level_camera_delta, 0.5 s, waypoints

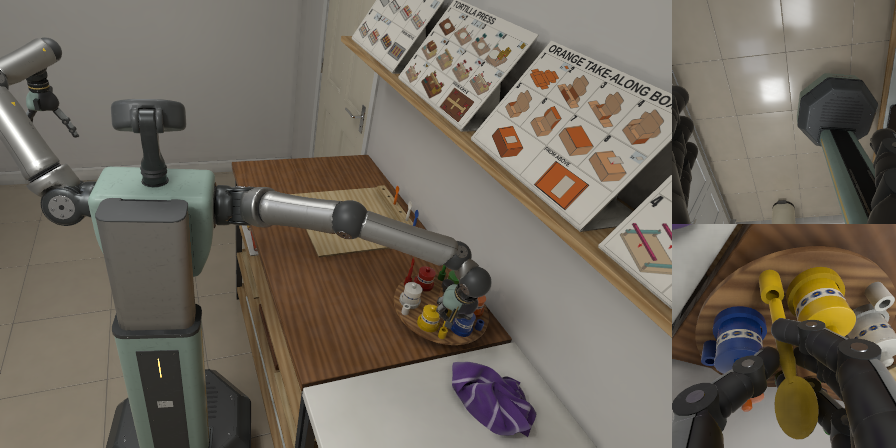R 450 961 964, 6 90 43, -91 -13 40, 7, tips 0 -11 145, 23 1 145, 0 14 147, -23 0 145. L -877 785 1474, 0 100 0, 99 0 14, 126, tips 0 76 145, 23 -74 147, 0 -74 147, -23 -74 147. Base. Camera 1104, 7 58 81, 99 -12 0

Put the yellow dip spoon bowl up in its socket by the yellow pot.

R502506499501500500493t500506498i500501500m500490497r500500500 L500500500 B500500500
